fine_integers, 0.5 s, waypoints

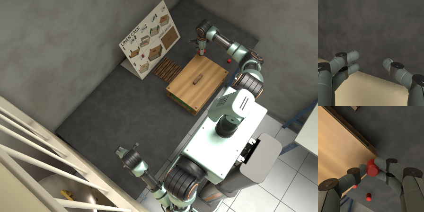R 441 -531 938, -1 -2 -100, 69 -72 1, 11, tips 0 -14 145, 12 14 146, -12 14 146. L 399 248 957, 38 -5 -92, -93 -2 -38, 40, tips 0 29 145, 12 -28 147, -12 -28 147. Base. Camera 53 354 2368, 24 -29 -93, -80 -60 -2
44114,-53128,93804,29031,11675,-171,1071,0,-1388,14466,1151,1360,14600,-1152,1426,14640,39942,24826,95715,-20400,20210,-4540,3950,0,2875,14525,1152,-2781,14693,-1151,-2790,14669,0,0,0

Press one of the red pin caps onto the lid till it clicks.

44114,-53128,92804,29035,11669,-178,0,0,996,13196,1152,-498,13777,-1151,-565,13721,39902,24880,95768,-20461,20238,-4477,3967,0,2886,14522,1152,-2791,14687,-1151,-2847,14662,8,-43,0
